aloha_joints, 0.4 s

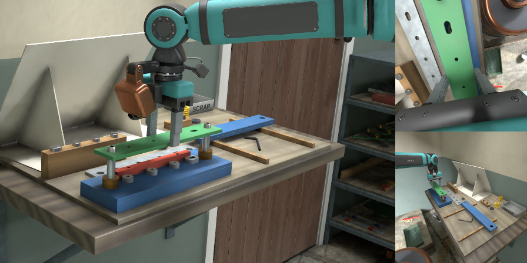R joints -57 -3 102 0 81 -58, 371 473 117, 0 0 -100, -91 -41 0, 56. Base. Camera -734 896 493, 87 -39 -29, -39 -92 7
[-0.990, -0.051, 1.784, 0.003, 1.407, -1.007, 0.51, 0.000, 0.000, 0.000]

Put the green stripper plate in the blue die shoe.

[-0.990, -0.045, 1.846, 0.003, 1.340, -1.007, 0.42, 0.000, 0.000, 0.000]
